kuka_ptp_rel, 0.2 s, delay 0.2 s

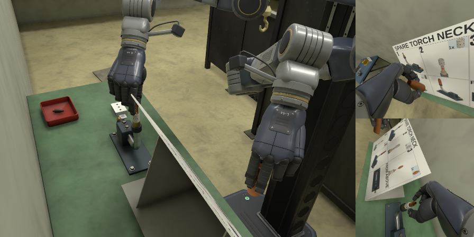R joints 41 96 -90 95 94 -53 2, 510 -68 188, 0 0 -100, 61 79 -1, 13, tips 15 27 124, 15 67 125, 7 43 74, -10 40 66, -21 39 60. L joints -55 64 63 128 -68 -92 -20, 402 268 206, 0 0 -100, -77 -64 0, 17, tips 16 -30 124, 24 -62 126, 6 -61 126, -10 -43 56, -22 -42 51. Torso joints 573. Base. Camera 720 545 607, -39 -72 -58, -89 45 4

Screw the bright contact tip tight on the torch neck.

R: PTP_REL {A1 -5.57, A2 -2.86, A3 3.70, A4 -11.24, A5 8.07, A6 -13.22, A7 -25.35}
R: GRIP(12.3)
L: PTP_REL {A1 0.10, A2 0.12, A3 -0.12, A4 -0.02, A5 -0.10, A6 -0.06, A7 -0.09}
L: GRIP(1.7)
